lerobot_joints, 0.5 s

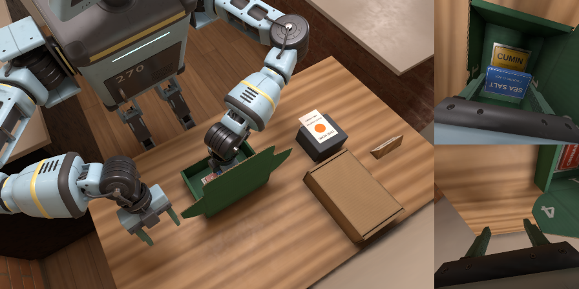R joints 120 48 -98 113 68 -74 68, 546 -211 957, 42 2 -91, -3 100 0, 70. L joints 116 15 -107 93 92 -74 -17, 479 30 864, -1 0 -100, 100 -7 -1, 84. Torso joints 425. Base. Camera 765 -144 1668, -42 23 -88, 57 82 -6
{"right_j1.pos": 119.6, "right_j2.pos": 47.9, "right_j3.pos": -98.1, "right_j4.pos": 113.3, "right_j5.pos": 68.3, "right_j6.pos": -74.0, "right_j7.pos": 67.8, "right_grip.pos": 64, "left_j1.pos": 116.4, "left_j2.pos": 15.1, "left_j3.pos": -106.9, "left_j4.pos": 92.8, "left_j5.pos": 91.5, "left_j6.pos": -73.8, "left_j7.pos": -16.8, "left_grip.pos": 77, "t1.pos": 424.8, "forward.pos": 0.0, "left.pos": 0.0, "turn_left.pos": 0.0}

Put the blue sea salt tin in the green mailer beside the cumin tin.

{"right_j1.pos": 119.5, "right_j2.pos": 47.8, "right_j3.pos": -98.2, "right_j4.pos": 113.3, "right_j5.pos": 68.3, "right_j6.pos": -73.9, "right_j7.pos": 67.8, "right_grip.pos": 64, "left_j1.pos": 112.0, "left_j2.pos": 13.9, "left_j3.pos": -109.7, "left_j4.pos": 90.0, "left_j5.pos": 87.7, "left_j6.pos": -69.8, "left_j7.pos": -17.0, "left_grip.pos": 71, "t1.pos": 424.9, "forward.pos": 0.0, "left.pos": 0.2, "turn_left.pos": 0.0}
